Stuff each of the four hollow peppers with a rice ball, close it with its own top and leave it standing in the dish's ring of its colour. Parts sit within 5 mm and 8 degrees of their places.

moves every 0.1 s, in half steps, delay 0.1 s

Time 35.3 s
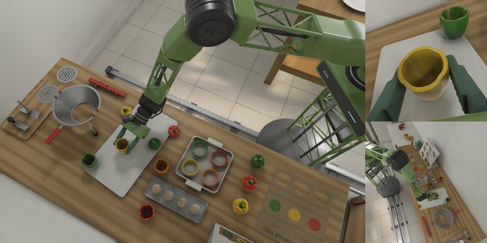C564 R436750337445542428420500561056e519618386

hold
R502512499
R504522499501500497500
R503524497
R501516497
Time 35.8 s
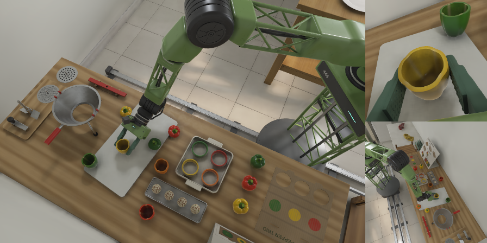C564 R436753337446543428420500560056e518620386

R502510499
R500504500500500500517
hold
hold
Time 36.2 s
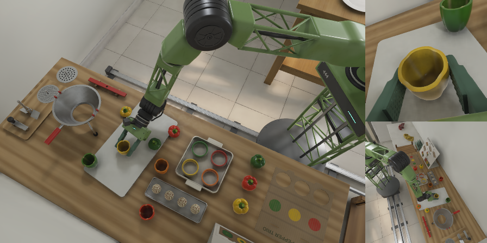C564 R436754337446543428420500560065e518621386

hold
hold
hold
R503490501
R503476503
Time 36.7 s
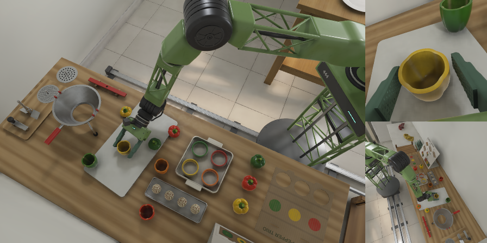C564 R437754337446543428420500560073e518620386

R506456506
R508438506
R517410505
R527394499502500499474
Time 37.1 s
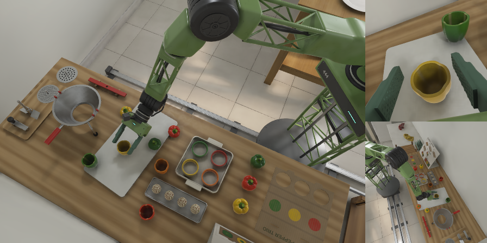C564 R439740338445543428420500561073e523608387

R545400484504498499500
R560422466503496497500
R575464443503496497500
R588504426505496496500
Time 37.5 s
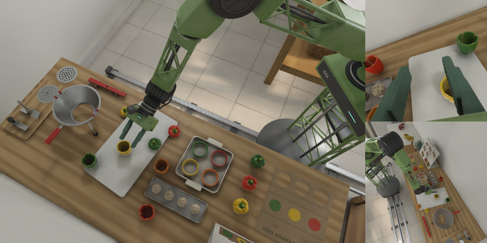C564 R452723331447546428419500559047e532589381

R592536418507496495500
R590550419505496496500
R588556420505496496500
R587558418505496496500
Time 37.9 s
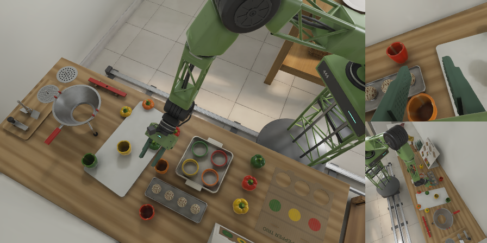C564 R471733313450550429418500557047e534590365

R590556419505496496500
R591554421507496495500
R589546423507496495500
R587536429505496496500
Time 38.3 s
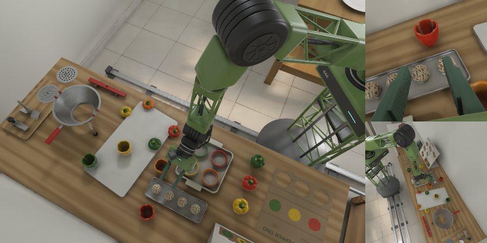C564 R491744296454555430416500555047e537595346

R568526446503496497500
R546514462503496497500
R524504483
R507500495
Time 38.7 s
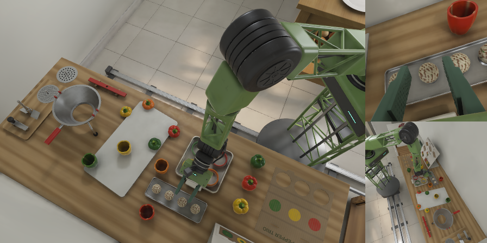C564 R502748287456557431415500553047e540597335

hold
hold
R493508492
R486518484
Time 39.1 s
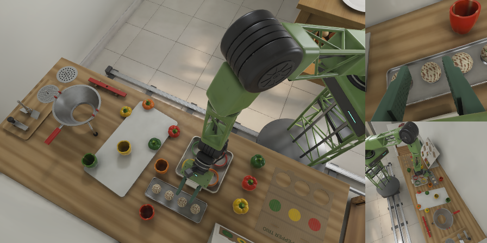C564 R501749286457557431415500553047e540597335

R485530482
R488534485
R495534491
R498528494
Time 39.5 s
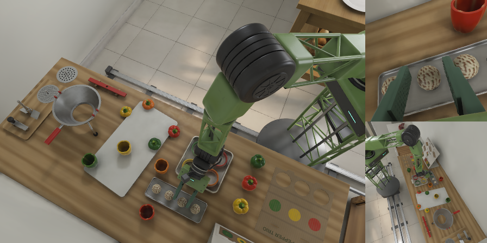C564 R499756283457558431415500553047e537604332

R499520498
R500516500
R500510500
hold
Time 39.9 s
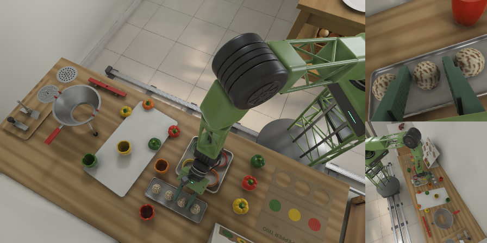C564 R499759283457557431415500553047e536608331

hold
R500500500500502500487
hold
hold
hold
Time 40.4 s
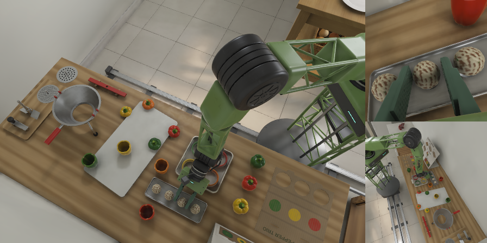C564 R499759283456557431416500554037e536608331

hold
hold
R500492500
R500482500
R499470503
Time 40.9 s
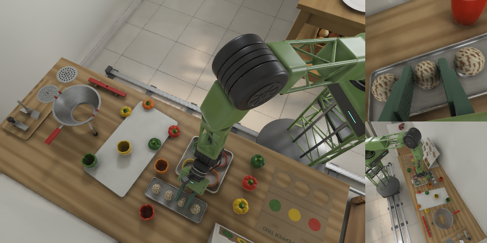C564 R499758283456557431416500554036e537606331

R498460505
R492446513
R484436527
R468442554
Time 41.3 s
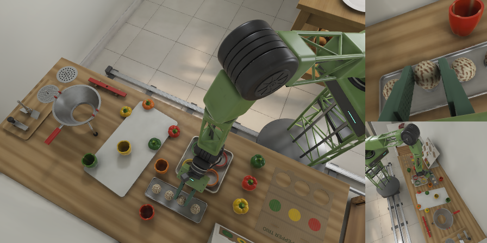C564 R498748285456557431416500554036e540595336

R455456576
R449474584
R452490581
R463502562
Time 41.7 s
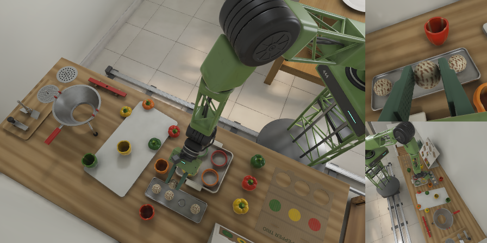C564 R488740301456557431416500554036e537590354

R476506540
R489504517
R497502503
hold
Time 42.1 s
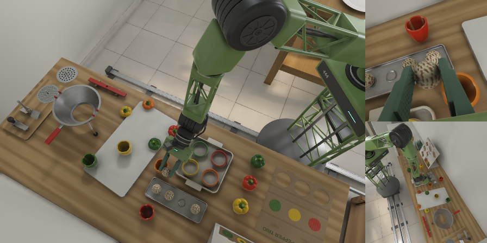C564 R484741309456557431416500554036e535591358

R500500500
R499500503
R491500516
R481502530
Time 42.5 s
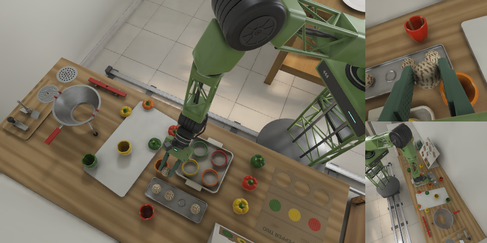C564 R483741310456558431416500554036e534591360

R474510541498500501500
R474518541
R483524529
R494528513
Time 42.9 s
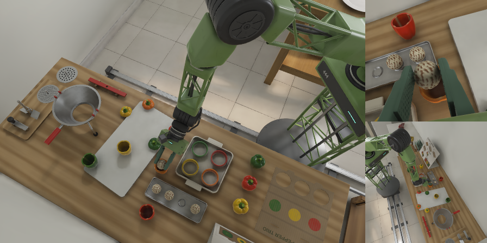C564 R478744318456557430416500554036e531595367

R499528503
R498522501
R500508500
R502502499500500500511
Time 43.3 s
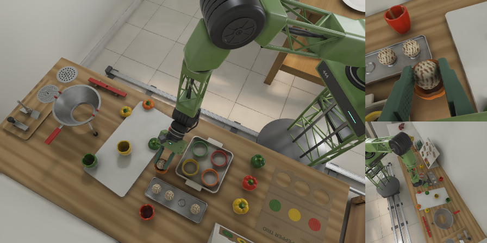C564 R478749318456557430416500554036e529599367

hold
hold
hold
hold
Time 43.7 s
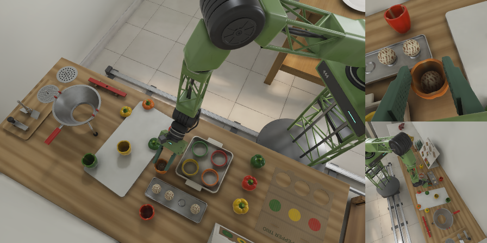C564 R478749318456557430416500554047e529599367

hold
R501488497
R506474494
R520468480
R537474461
R560488436
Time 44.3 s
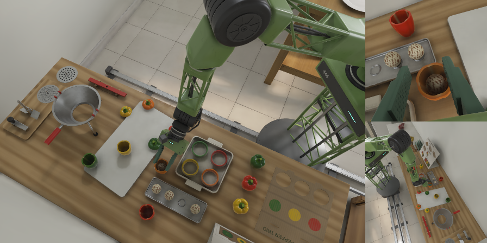C564 R481743315456557430416500554047e532594363

R577500419
R587512411502498499500
R587520411
R584522415
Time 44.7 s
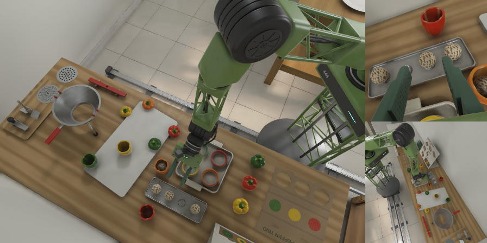C564 R498744298457558431415500553047e538593343

R579522419
R561516438
R539512461
R517506483
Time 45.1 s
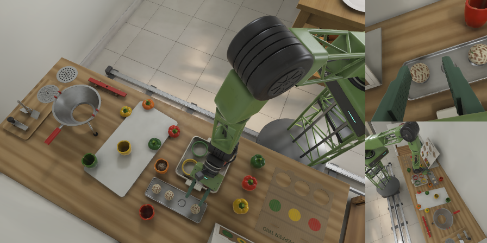C564 R513748282457558431415500553047e544596327

hold
hold
R500500500
hold
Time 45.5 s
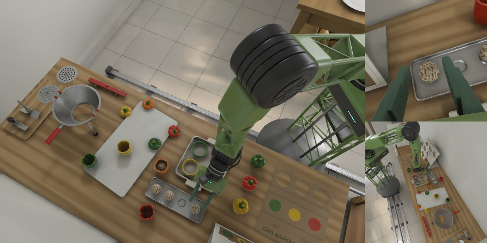C564 R514749281457558431415500553047e544597326

hold
R493512487
R487526477
R487538477
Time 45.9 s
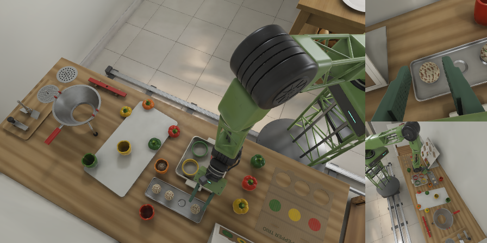C564 R513751279457557430415500553047e544600324

R493538487
R496534495
R497524499
R500512500
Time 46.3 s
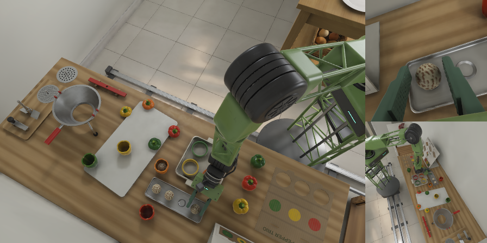C564 R512758276457558431415500553047e542607322

R500504500
hold
R500500500500502500488
hold
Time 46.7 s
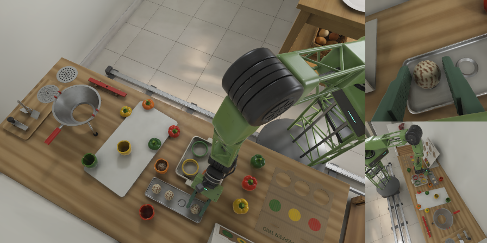C564 R512759277457558431415500553047e541607321

hold
hold
hold
hold
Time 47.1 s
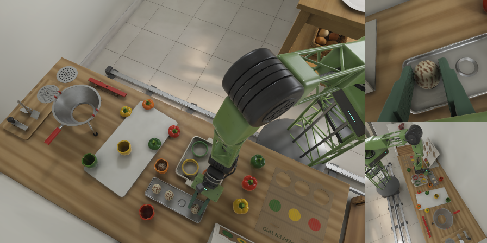C564 R512759276456558431416500554036e542607321

R500490500500500500497
R499478503500500500496
R494464506500500500508
R485456512500502500500
R464446530500506500500
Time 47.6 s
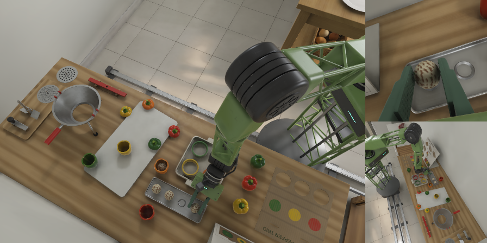C564 R511754277456558431416500554035e543600324

R441442549500510500500
R418450568500516500500
R407462578498518501500
R400470582499518503500
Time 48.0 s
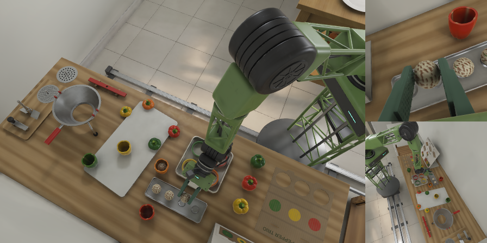C564 R497742289450557435421500561036e542591338

R398476583499520503500
R398482583498520501500
R400486582500520500500
R399490585501520502500
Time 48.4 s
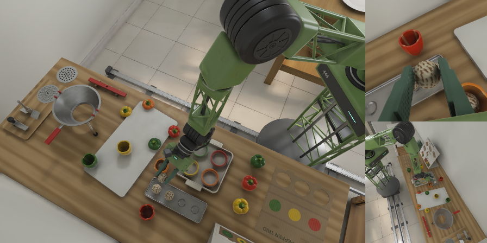C564 R474738307441556442430501572036e537589354

R400494582499520503500
R402500582499518503500
R410504575501516502500
R433506556501514502500
